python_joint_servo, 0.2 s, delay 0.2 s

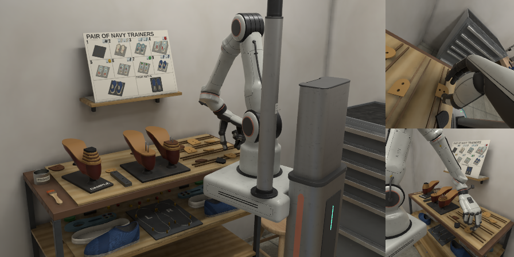R joints 22 13 130 -65 60 111, 391 -273 67, -1 3 -100, -40 -92 -2, 42, tips 21 35 177, 34 98 178, 9 98 178, -14 57 94, -30 55 85. Torso joints 530. Base. Camera -719 1252 717, 64 -72 -29, -75 -67 0
arm.servo_j([0.388, 0.225, 2.269, -1.127, 1.040, 1.935])
arm.gripper.move(0.042)
arm.move_thumb(0.021, 0.035, 0.177)
arm.move_index(0.034, 0.098, 0.178)
arm.move_middle(0.009, 0.098, 0.178)
arm.move_ring(-0.014, 0.057, 0.094)
arm.move_little(-0.030, 0.055, 0.085)
torso.move(0.530)
base.move(0.000, 0.000, 0.000)

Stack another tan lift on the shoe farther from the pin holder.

arm.servo_j([0.385, 0.232, 2.270, -1.135, 1.036, 1.950])
arm.move_little(-0.029, 0.056, 0.085)
